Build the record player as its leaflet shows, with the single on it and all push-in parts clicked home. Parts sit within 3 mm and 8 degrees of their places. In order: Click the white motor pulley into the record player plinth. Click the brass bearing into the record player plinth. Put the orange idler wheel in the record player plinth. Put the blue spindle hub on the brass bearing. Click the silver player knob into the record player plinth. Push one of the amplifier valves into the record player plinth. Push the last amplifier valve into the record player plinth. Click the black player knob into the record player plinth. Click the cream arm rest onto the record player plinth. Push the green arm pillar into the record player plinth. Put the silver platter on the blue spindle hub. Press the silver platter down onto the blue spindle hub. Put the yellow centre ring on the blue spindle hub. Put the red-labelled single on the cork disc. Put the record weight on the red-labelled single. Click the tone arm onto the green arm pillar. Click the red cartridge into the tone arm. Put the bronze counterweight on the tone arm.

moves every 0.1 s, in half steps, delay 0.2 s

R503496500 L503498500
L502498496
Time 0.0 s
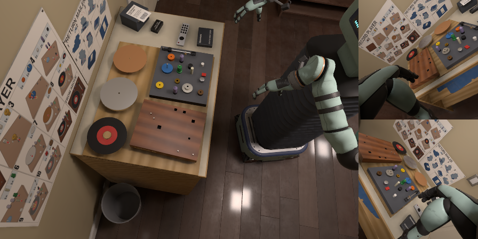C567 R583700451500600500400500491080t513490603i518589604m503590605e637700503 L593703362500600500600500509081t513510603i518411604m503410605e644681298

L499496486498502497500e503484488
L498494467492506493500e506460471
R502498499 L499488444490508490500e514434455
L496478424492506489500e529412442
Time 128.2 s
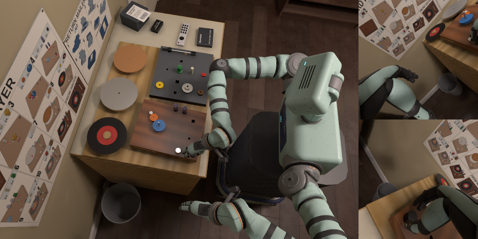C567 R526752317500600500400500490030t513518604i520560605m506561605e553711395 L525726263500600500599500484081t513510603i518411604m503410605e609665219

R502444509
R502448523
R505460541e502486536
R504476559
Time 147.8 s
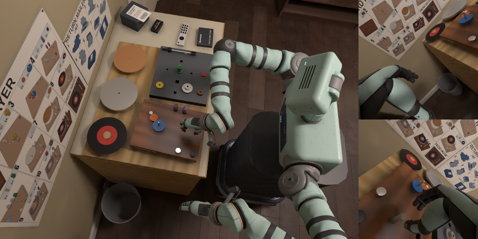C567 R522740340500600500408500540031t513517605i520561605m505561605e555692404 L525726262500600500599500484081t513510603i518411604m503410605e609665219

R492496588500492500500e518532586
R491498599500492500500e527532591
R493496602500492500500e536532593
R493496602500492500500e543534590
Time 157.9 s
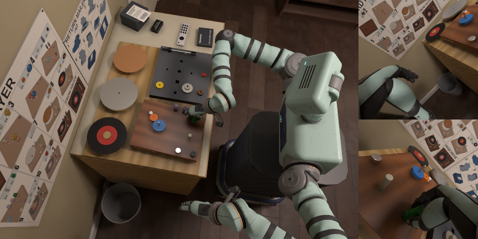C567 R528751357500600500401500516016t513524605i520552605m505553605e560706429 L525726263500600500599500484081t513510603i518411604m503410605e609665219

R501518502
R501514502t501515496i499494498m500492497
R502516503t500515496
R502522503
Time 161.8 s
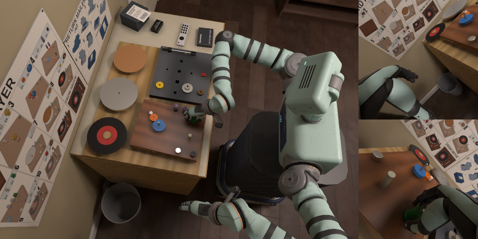C567 R528753358500600500401500516031t513517605i520561605m505561606e560708429 L525726263500600500599500484081t513510603i518411604m503410605e609665219

R503428500
R503434500e503462498
R503450500e502476499
R501470502
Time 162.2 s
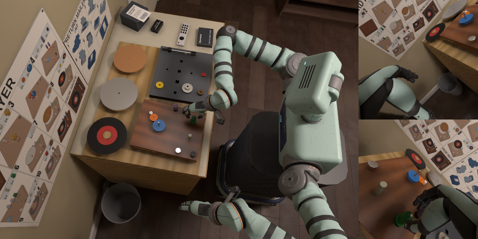C567 R528742357500600500401500516031t513517605i520561605m505561606e561699429 L525726263500600500599500484081t513510603i518411604m503410605e609665219

hold
hold
R504498502
hold
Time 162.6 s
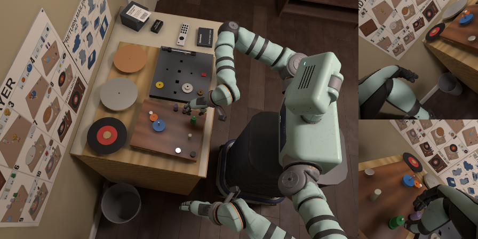C567 R527736358500600500401500516031t513517605i520561605m505561606e561695428 L525726263500600500599500484081t513510603i518411604m503410605e609665219

B505494500
B514484500
B523474500
B531465500
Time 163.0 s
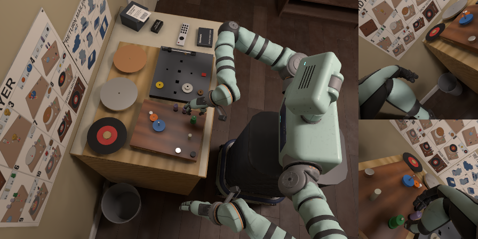C567 R528736358500600500401500516031t513517605i520561605m505561606e561695430 L525726263500600500599500484081t513510603i518411604m503410605e608665220

B536459500
B538456500
B538457499
B535460499
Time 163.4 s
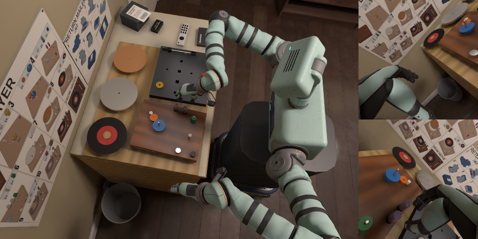C567 R516736375500600499401500516031t513517605i520561605m505561606e551696446 L514726280500600500599500484081t513510603i518411604m503410605e597665236

B529466500
B522475500
B513485500
hold
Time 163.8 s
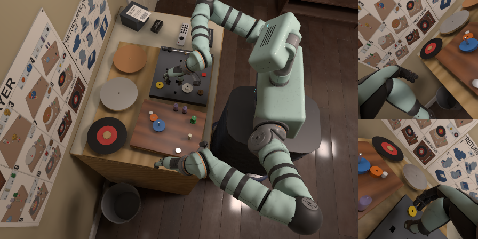C567 R504736396500600499401500516031t513517605i520561605m505561606e538695466 L502726301500600499599500484081t513510603i518411604m503410605e586665256

hold
hold
hold
hold
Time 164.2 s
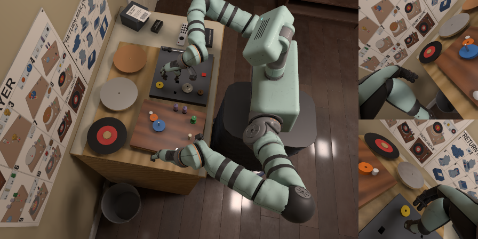C567 R502736399500600500401500516031t513517605i520561605m505561606e536695470 L500726304500600500599500484081t513510603i518411604m503410605e584665261

hold
hold
hold
hold
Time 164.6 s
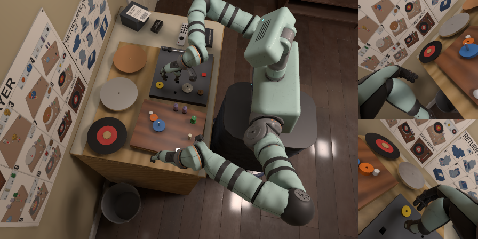C567 R502736399500600499401500516031t513517605i520561605m505561606e536695470 L499726304500600500599500484081t513510603i518411604m503410605e583665260

hold
R490498507496500501500t499497500i500504500m500504500 L489498515503500500500t500496501i500504501m500504500
R477498512493502500500t499491500i500509500m500510500 L475500531506500498500t500490501i500510501m500510500
R465498516491502502500t500486500i500514500m500515500 L462506543509498498500t500495501i500503501m500502500
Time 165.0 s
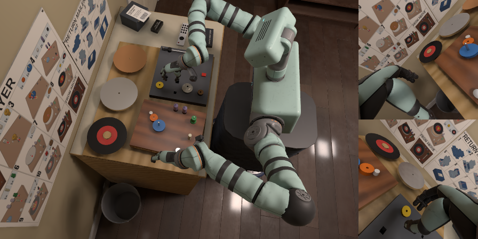C567 R502736399500600500401500516031t513517605i520561605m505561606e536695470 L500726304500600500599500484081t513510603i518411604m503410605e583665260

R457498516490502503500t500486500i500514500m500514500 L453506552512498499500t500481502i500511502m500507500
R451498518487502502500i500509500 L446506555516498498500t500497500i500503500m500504500e370684464
R445498520485502503500 L438506558517496500500i500502499e367674501
R442496523484504505500 L436508575514498499500i500498499m500502500
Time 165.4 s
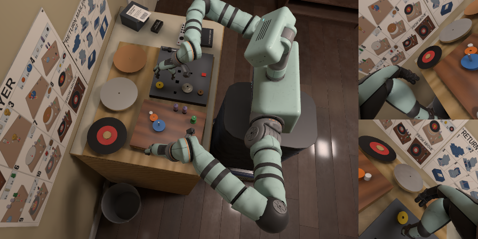C567 R495736402499600493401501517057t513505605i520575606m505574606e537700473 L491727313502600506599499484072t513501605i518418606m503416605e567680254

R442496525484504505500 L436506579514498499500t500492500i500503500m500504500
R443496527484504505500 L438504578516498498500t501475498i499515500m500510499
R443498524484504505500 L437508573516498498500t500502500i500500499m500499500
R441498521484502505500 L434510573517498500500m500497500
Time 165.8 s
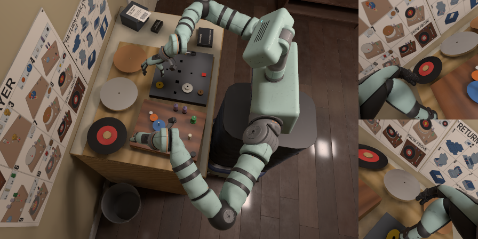C567 R481736405498598482402501519065t513500605i520578605m505578606e538707476 L477730327504598519599499487064t513498605i518421606m504422605e541708259

R441498521482502503500 L433510571517498500500
R441498524482504503500 L434508573517498500500m500498500
R441498524484504505500 L434506573517498500500i500499500
R444498521484504505500 L438508571516498501500
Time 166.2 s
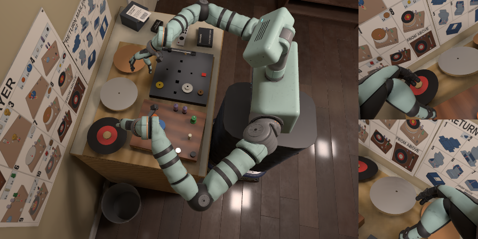C567 R467736410496595469402502521065t513500605i520578605m505578606e538713476 L462732343506595531599498488063t513498605i518423605m503422605e526717273

R445498520484504505500 L440508567516498501500
R451508518486502505500 L443516561514498499500
R457524516488502504500 L450530554513498501500
R467540512490502503500 L461546541510498503500
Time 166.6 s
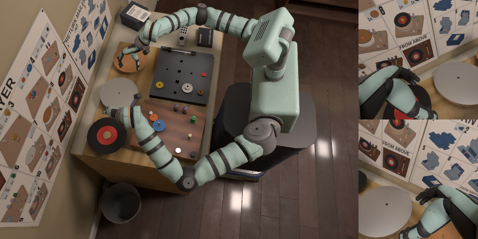C567 R454736414493590458403503524065t513500605i520578605m505578606e537716473 L447735359507590542599497489066t513500605i518422605m503421605e517722289

R479556508494502502500 L475560526507498502500
R491558504 L488558514
R498546501 L496546505
R503528498 L502526499
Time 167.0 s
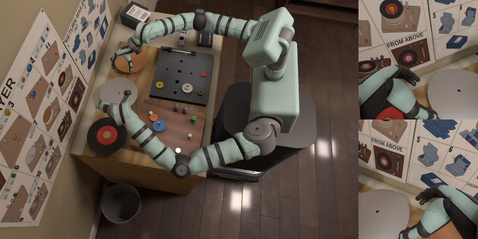C567 R445745417491587451403504524065t513500605i520578605m505578606e536722470 L438745369508587549599497490066t513500605i518422605m503421605e514728300

L504508499501500502500
hold
L502496499
R503496500498500501500
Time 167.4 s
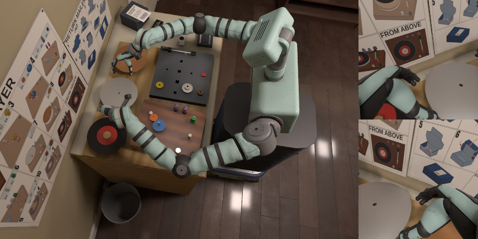C567 R445753417491587451403503524065t513500605i520578605m505578606e537726469 L437752369507587549600498490066t513500605i518422605m503421605e515732300

R503506500 L501506502
R503520500 L502520503
R503534500 L504534502
R503546498 L504544502
